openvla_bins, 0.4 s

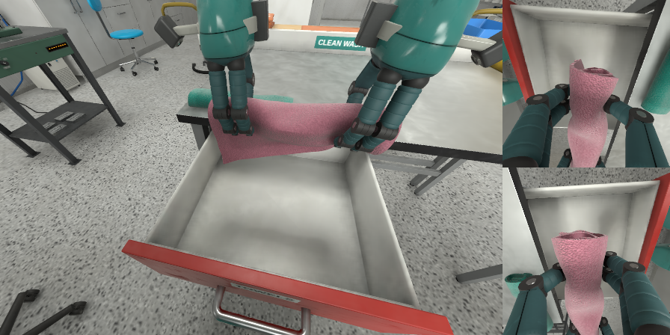R 139 -48 248, -9 65 75, -21 73 -65, 20, tips 0 -24 146, 12 14 147, -12 14 147. L -12 -73 271, 10 68 72, 21 -73 66, 21, tips 0 23 146, 12 -15 146, -12 -15 147. Base. Head 12 48. Camera 1038, 0 -67 -74

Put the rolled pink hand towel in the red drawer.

128 128 128 128 128 128 39 128 128 128 128 128 128 128 128 128 128 128 128 128 128 128 38 128 128 128 128 128 128 128 128 128 129 145 128 128 128
